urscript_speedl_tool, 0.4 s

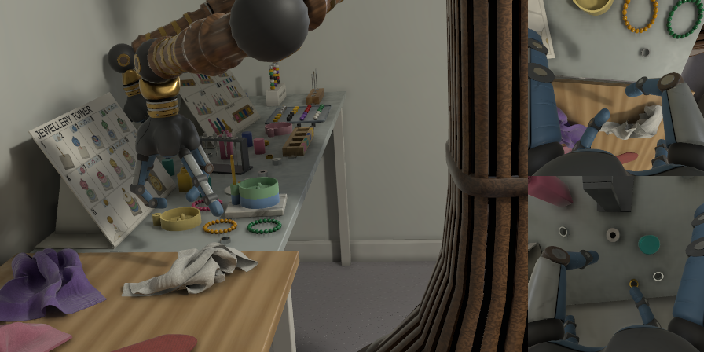R -351 508 2048, 23 97 8, -92 24 -32, 89, tips 0 -55 179, 146 0 158, 0 54 179, -146 0 158. L -215 449 1358, 0 100 0, 78 0 63, 45, tips 0 36 168, 143 0 161, 0 -29 163, -146 0 158. Base. Camera 566, -3 29 96, 100 9 0

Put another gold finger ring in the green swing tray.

speedl(in_tool([0.000, 0.000, 0.000, 0.00, 0.00, 0.00]), a=5) # right
rq_move(138) # right
set_thumb([0.000, 0.000, 0.000]) # right
set_index([0.000, 0.000, 0.000]) # right
set_middle([0.000, 0.000, 0.000]) # right
set_ring([0.000, 0.000, 0.000]) # right
speedl(in_tool([0.000, 0.000, 0.000, 0.00, 0.00, 0.00]), a=5) # left
rq_move(205) # left
set_thumb([0.000, -0.012, -0.007]) # left
set_index([0.000, 0.000, 0.000]) # left
set_middle([0.000, 0.000, 0.000]) # left
set_ring([0.000, 0.000, -0.003]) # left
set_base([0.000, 0.000, 0.000])
